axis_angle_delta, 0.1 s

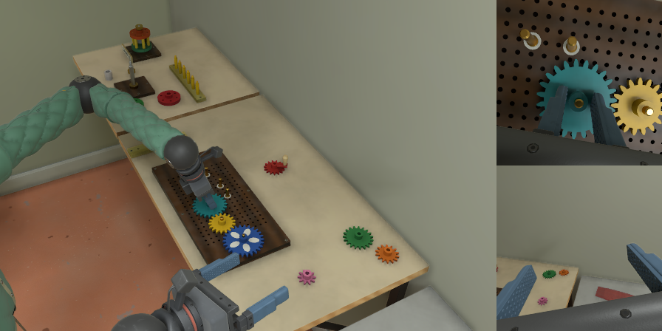R 651 -360 424, 93 37 -7, 37 -90 25, 110. L 708 210 42, 33 4 -94, 10 -99 0, 29. Base. Camera 475 -867 1121, 23 72 -65, 95 -30 1

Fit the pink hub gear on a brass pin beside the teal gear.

right position: 0.0 0.0 0.0
left position: 0.1 -0.1 1.8; rotation: -1.00 -0.05 0.09 0.1
base: 0.0 0.0 0.0
